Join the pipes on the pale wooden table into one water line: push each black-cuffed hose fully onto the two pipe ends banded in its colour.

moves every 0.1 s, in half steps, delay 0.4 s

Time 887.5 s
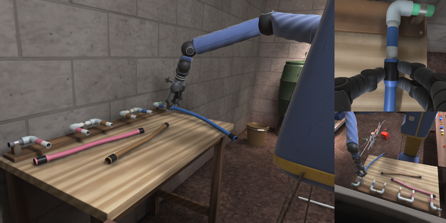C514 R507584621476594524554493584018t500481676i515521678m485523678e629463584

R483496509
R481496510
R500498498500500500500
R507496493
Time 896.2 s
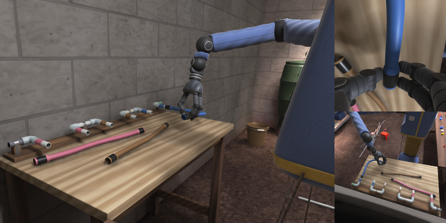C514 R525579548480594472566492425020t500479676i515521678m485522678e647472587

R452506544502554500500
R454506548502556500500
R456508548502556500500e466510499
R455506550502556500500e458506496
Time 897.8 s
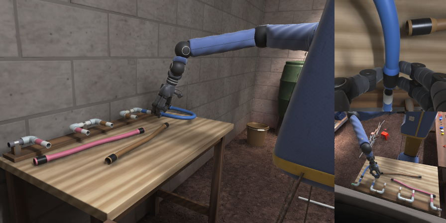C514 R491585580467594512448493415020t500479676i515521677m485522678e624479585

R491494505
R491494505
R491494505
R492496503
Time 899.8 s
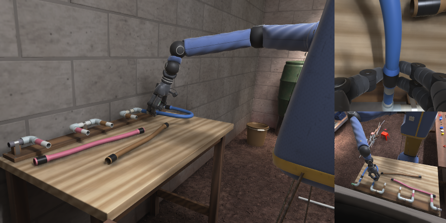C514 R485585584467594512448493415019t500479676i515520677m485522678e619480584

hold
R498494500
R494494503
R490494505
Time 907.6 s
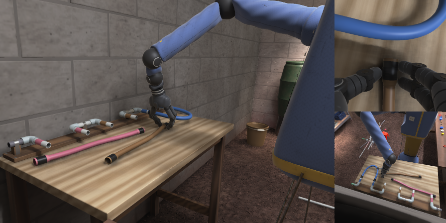C514 R499595558520594529592493461026t500475676i515522678m485525678e567450554

Rt500503499i500498499m500499499
Rt500513496i500491497m500493497
Rt500522492i500484495m500486495
R500494498t500527488i500479492m500479492
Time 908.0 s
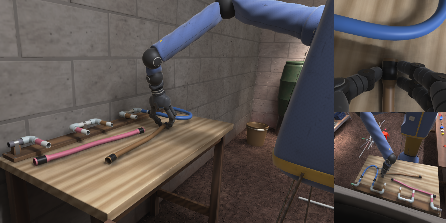C514 R499594558520594529592493461024t500475677i515520679m485522679e567449554

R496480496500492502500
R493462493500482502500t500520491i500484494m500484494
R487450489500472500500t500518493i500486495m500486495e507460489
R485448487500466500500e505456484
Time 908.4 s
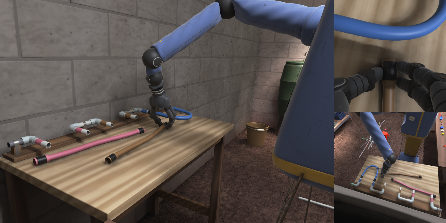C514 R499595558520594529592493461020t500477676i515519678m485521678e567450554

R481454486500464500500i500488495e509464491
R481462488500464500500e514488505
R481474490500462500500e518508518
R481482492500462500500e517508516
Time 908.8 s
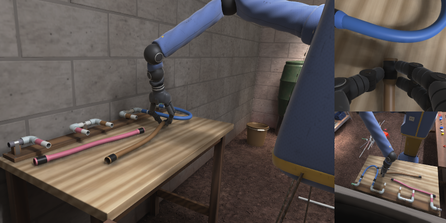C514 R497590558516594530595494469017t500479676i515517677m485520678e569444553

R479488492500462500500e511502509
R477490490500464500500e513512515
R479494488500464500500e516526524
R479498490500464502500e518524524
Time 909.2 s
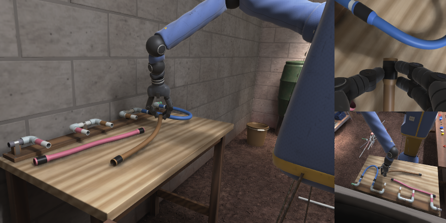C514 R493581555507594534600493499017t500479676i515517677m485521678e572439553

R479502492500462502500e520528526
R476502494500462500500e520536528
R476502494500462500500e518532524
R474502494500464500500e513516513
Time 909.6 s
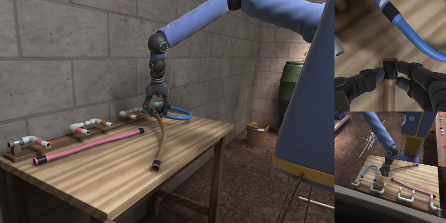C514 R488579554498594535596493525017t500479676i515517677m485521678e575440556

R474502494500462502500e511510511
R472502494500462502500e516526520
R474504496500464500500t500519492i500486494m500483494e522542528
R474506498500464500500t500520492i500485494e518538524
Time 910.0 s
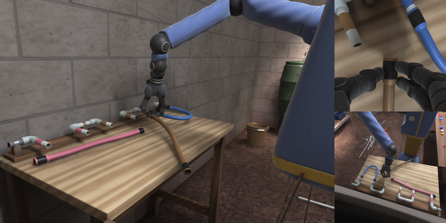C514 R483581553488594533586493551017t500479676i515517677m485521678e579445560

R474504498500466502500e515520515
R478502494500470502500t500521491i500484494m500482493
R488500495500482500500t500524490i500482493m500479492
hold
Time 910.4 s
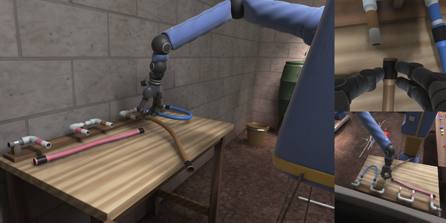C514 R477582552480594529569493572017t500479676i515517677m485521678e582449563

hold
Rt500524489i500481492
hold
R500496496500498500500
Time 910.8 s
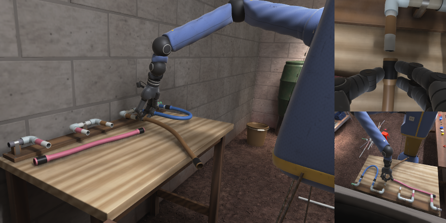C514 R472583552474594524554493584017t500479676i515517677m485521678e584451565

R496496498
R492496497502500502500
R490498497502502502500
R490498499502502502500
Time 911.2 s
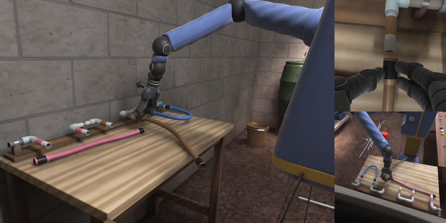C514 R472583552474594524553493585016t500480676i515517677m485521678e584451565

R490498501
R490496503
R492496503
R492498503
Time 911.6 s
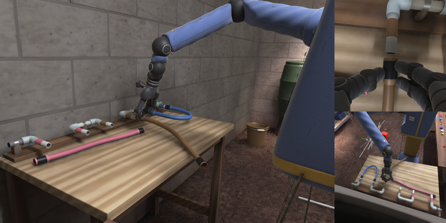C514 R471583552473593525553493585016t500480676i515517677m485521678e583451565

R490498503
R490496503
R490496503
R488496505
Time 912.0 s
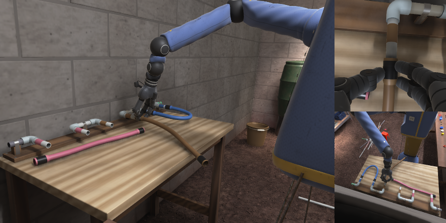C514 R469583553473593525554493584016t500480676i515517677m485521678e582452564

R485496507
R486496505
R488496505
R486496505
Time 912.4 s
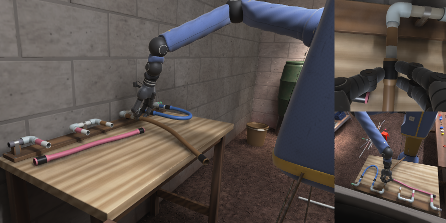C514 R467583554473593525553493584016t500480676i515517677m485521678e581452564

R483496507
R479496508
R479496510
R481494510
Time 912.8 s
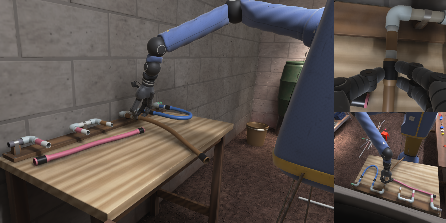C514 R465583555473593525553493584016t500480676i515517677m485521678e580453564

R477496512
R473496514
R498500498500500500500
R500496498502500502500
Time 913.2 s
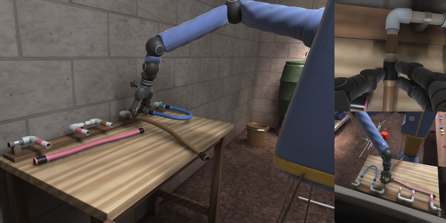C514 R464583556474593525553493584016t500480675i515517677m485521678e579453563

hold
R496496500
hold
hold
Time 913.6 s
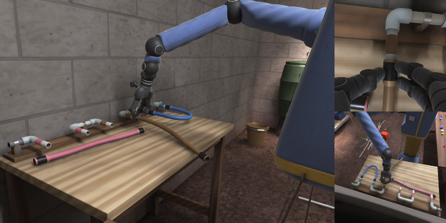C514 R464583556475594524554493584016t500480675i515517677m485521678e578454563

hold
R498494498500500502500
R502494496
R503496494
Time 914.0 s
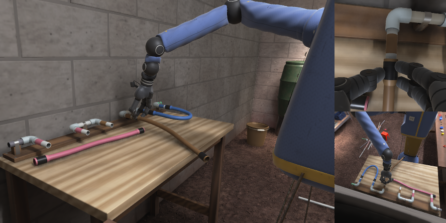C514 R464583556474593525554492584016t500480675i515517677m485521678e579453563

hold
hold
R500496496t500520491i500485494m500482493
Rt500505497i500498498m500495497
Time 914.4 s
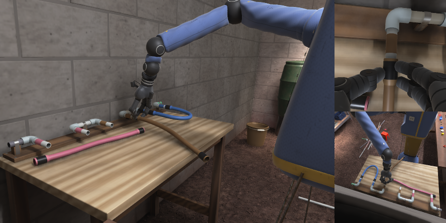C514 R464583556473593525554493584016t500480675i515517677m485521678e580453564

Rt500489500i500514500m500510499
Rt500483501i500518501m500515500
Rt500481501i500519501m500516500
R500496498t500490501i500510500m500509500
Ri500504500m500503500
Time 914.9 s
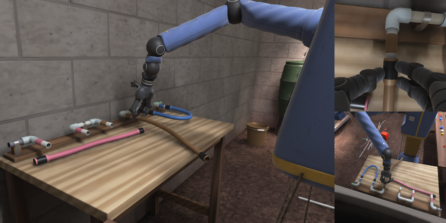C514 R464583556473593525554493584018t500479675i515518677m485522678e580453564

Rt500501500
R500494496t500501500
R505478492i500499500
R511460487
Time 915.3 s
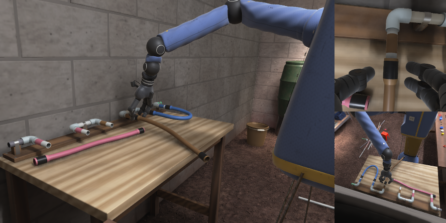C514 R464583556473593525554493584052t500462676i515536678m485537678e580453564

R529454466496504500500
R549460446492508497500
R565478425488510497500e531486513
R574496416486512499500e535496517
R580508411486514503500e540508524
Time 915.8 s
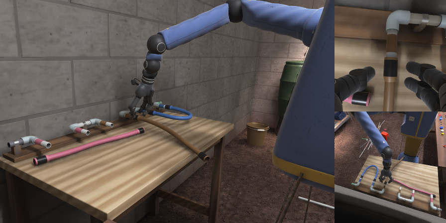C514 R465579555473593525554493584052t500462676i515536678m485537678e581451564

R582512411487514507500e542516526
R582512409491514509500e538516523
R583512407493514509500e527514516
R581512405491514505500e511510509
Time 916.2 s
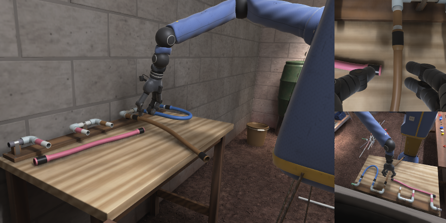C514 R478575541475595520559499581051t500462676i515536678m485537678e588447566

R579512407490514499500e498506502
R578512409487514489500e484504495
R576512410484514478500e475504490
R574512410481514470500e467504485
